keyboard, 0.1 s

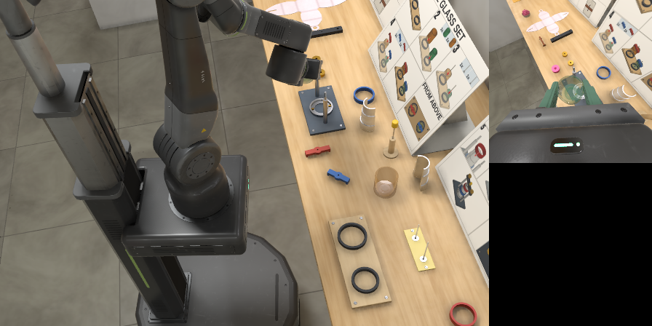R 40 1032 1076, 22 70 68, 95 0 -30, 46. Camera 1226, -9 79 60, 99 11 0

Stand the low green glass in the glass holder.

> d4 s23 e2 x10
